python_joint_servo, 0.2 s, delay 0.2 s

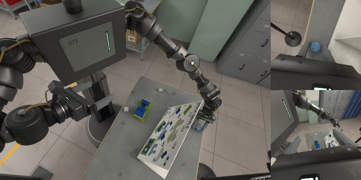R joints 60 46 -31 140 -55 25 -99, 338 -80 1328, -19 93 -31, 94 26 22, 110. L joints 59 30 -115 23 -15 47 -124, 636 409 824, 28 -50 -82, -87 -49 0, 46. Torso joints 893. Base. Camera 620 -146 1715, -45 36 -82, 60 80 3
right.servo_j([1.041, 0.800, -0.537, 2.435, -0.959, 0.434, -1.734])
right.gripper.move(0.110)
left.servo_j([1.033, 0.531, -2.010, 0.400, -0.262, 0.825, -2.164])
left.gripper.move(0.046)
torso.move(0.893)
base.move(0.000, 0.000, 0.000)

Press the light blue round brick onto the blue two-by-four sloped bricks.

left.servo_j([1.029, 0.521, -2.015, 0.377, -0.257, 0.837, -2.159])
left.gripper.move(0.006)
